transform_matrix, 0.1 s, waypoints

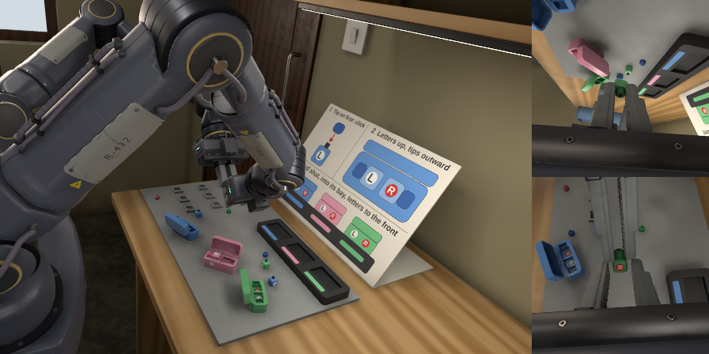R 488 -14 109, 0 71 -70, 100 0 0, 24. L 488 13 115, 0 -71 -70, 99 9 -9, 11. Base. Camera 131 -673 531, 49 76 -43, 87 -48 13
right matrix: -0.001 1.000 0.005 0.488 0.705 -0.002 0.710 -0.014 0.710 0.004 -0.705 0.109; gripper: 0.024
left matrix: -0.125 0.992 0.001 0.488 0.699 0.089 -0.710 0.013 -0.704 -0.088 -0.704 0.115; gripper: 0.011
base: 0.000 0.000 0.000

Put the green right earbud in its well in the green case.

right matrix: -0.001 1.000 0.006 0.487 0.705 -0.004 0.709 -0.013 0.709 0.005 -0.705 0.109; gripper: 0.018
left matrix: -0.126 0.992 0.002 0.488 0.699 0.090 -0.709 0.013 -0.704 -0.088 -0.705 0.115; gripper: 0.007
